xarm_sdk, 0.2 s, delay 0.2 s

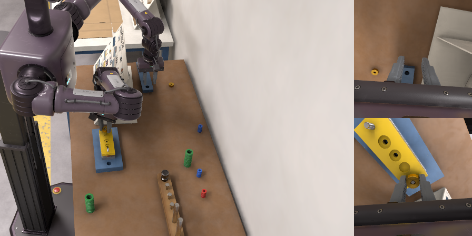R 241 62 82, 0 0 -100, -97 24 0, 23. L 394 319 151, 0 0 -100, -96 -28 0, 32. Base. Camera 526 -1164 1401, 1 71 -70, 99 8 8
right.set_servo_cartesian([240.6, 61.8, 82.0, 179.9, -0.1, -104.1])
right.set_gripper_position(181)
left.set_servo_cartesian([394.4, 318.8, 151.5, 180.0, -0.3, -73.8])
left.set_gripper_position(251)
base.move(0.0, 0.0, 0.0)

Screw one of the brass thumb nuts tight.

right.set_servo_cartesian([240.7, 61.7, 82.3, 180.0, -0.2, -132.8])
right.set_gripper_position(4)
left.set_servo_cartesian([394.2, 318.9, 151.4, 180.0, -0.3, -73.8])
base.move(0.0, -0.1, 0.0)
